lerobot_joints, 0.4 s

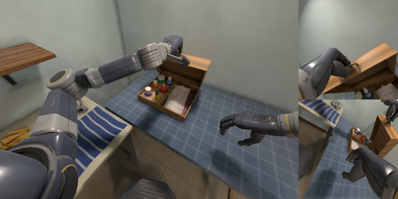R joints 91 85 -66 122 113 -79 -22, 337 -247 163, -1 0 -100, 57 82 0, 41, tips 15 19 124, 21 75 125, 4 75 125, -13 75 122, -27 78 109. L joints 25 93 -73 92 29 -52 61, 640 -22 318, 65 -27 -71, -65 27 -71, 0, tips 15 -39 124, 20 -48 125, 4 -46 123, -12 -50 120, -28 -51 110. Torso joints 470. Base. Head 11 46. Camera 113 15 533, 68 14 -72, 20 -98 0
{"right_j1.pos": 91.4, "right_j2.pos": 85.1, "right_j3.pos": -66.0, "right_j4.pos": 121.7, "right_j5.pos": 113.2, "right_j6.pos": -78.8, "right_j7.pos": -22.4, "right_grip.pos": 43, "right_thumb_x.pos": 14.5, "right_thumb_y.pos": 18.7, "right_thumb_z.pos": 124.2, "right_index_x.pos": 21.0, "right_index_y.pos": 74.9, "right_index_z.pos": 125.2, "right_middle_x.pos": 4.0, "right_middle_y.pos": 74.8, "right_middle_z.pos": 125.4, "right_ring_x.pos": -12.7, "right_ring_y.pos": 75.3, "right_ring_z.pos": 121.8, "right_little_x.pos": -27.5, "right_little_y.pos": 77.6, "right_little_z.pos": 109.3, "left_j1.pos": 24.8, "left_j2.pos": 92.6, "left_j3.pos": -72.7, "left_j4.pos": 91.9, "left_j5.pos": 28.7, "left_j6.pos": -51.5, "left_j7.pos": 60.8, "left_grip.pos": 0, "left_thumb_x.pos": 15.1, "left_thumb_y.pos": -39.2, "left_thumb_z.pos": 123.9, "left_index_x.pos": 20.5, "left_index_y.pos": -48.5, "left_index_z.pos": 125.0, "left_middle_x.pos": 4.4, "left_middle_y.pos": -45.7, "left_middle_z.pos": 123.1, "left_ring_x.pos": -12.1, "left_ring_y.pos": -49.9, "left_ring_z.pos": 120.5, "left_little_x.pos": -27.8, "left_little_y.pos": -51.3, "left_little_z.pos": 109.9, "t1.pos": 470.4, "forward.pos": 0.0, "left.pos": 0.0, "turn_left.pos": 0.0, "pan.pos": 11.4, "tilt.pos": 45.9}

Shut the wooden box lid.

{"right_j1.pos": 91.4, "right_j2.pos": 85.1, "right_j3.pos": -66.1, "right_j4.pos": 121.7, "right_j5.pos": 113.2, "right_j6.pos": -78.8, "right_j7.pos": -22.4, "right_grip.pos": 43, "right_thumb_x.pos": 14.7, "right_thumb_y.pos": 18.7, "right_thumb_z.pos": 124.2, "right_index_x.pos": 21.0, "right_index_y.pos": 75.0, "right_index_z.pos": 125.2, "right_middle_x.pos": 4.1, "right_middle_y.pos": 74.9, "right_middle_z.pos": 125.4, "right_ring_x.pos": -12.7, "right_ring_y.pos": 75.4, "right_ring_z.pos": 121.7, "right_little_x.pos": -27.4, "right_little_y.pos": 77.5, "right_little_z.pos": 109.3, "left_j1.pos": 28.7, "left_j2.pos": 88.2, "left_j3.pos": -74.1, "left_j4.pos": 100.5, "left_j5.pos": 21.9, "left_j6.pos": -53.8, "left_j7.pos": 65.5, "left_grip.pos": 0, "left_thumb_x.pos": 19.6, "left_thumb_y.pos": -67.3, "left_thumb_z.pos": 110.3, "left_index_x.pos": 19.3, "left_index_y.pos": -32.8, "left_index_z.pos": 117.7, "left_middle_x.pos": 4.6, "left_middle_y.pos": -43.0, "left_middle_z.pos": 120.5, "left_ring_x.pos": -12.0, "left_ring_y.pos": -49.6, "left_ring_z.pos": 120.1, "left_little_x.pos": -25.3, "left_little_y.pos": -45.8, "left_little_z.pos": 107.8, "t1.pos": 470.9, "forward.pos": -0.3, "left.pos": 0.0, "turn_left.pos": 0.0, "pan.pos": 11.4, "tilt.pos": 45.9}
